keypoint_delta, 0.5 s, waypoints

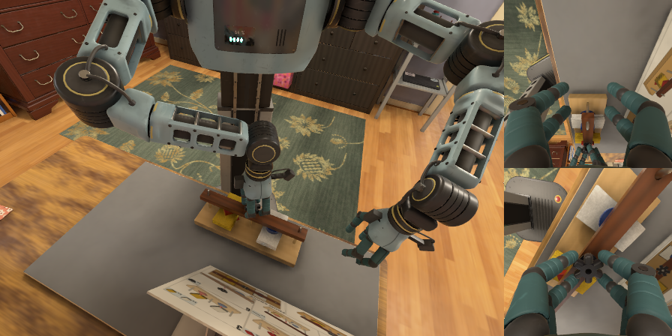R 44 521 357, 0 100 -1, 23 0 -97, 24, tips 19 -20 130, 19 21 131, -19 21 131, -19 -20 131. L 285 505 252, -23 97 10, -40 0 -92, 49, tips 19 32 131, 19 -32 131, -19 -32 131, -19 32 131. Base. Camera 651, 6 72 69, 100 -8 0

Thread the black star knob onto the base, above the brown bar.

R499501500536501474468501527t500511497i501480492m501481493r501520492 L500500500498500496502500504t500501500i500500500m500500500r500501500
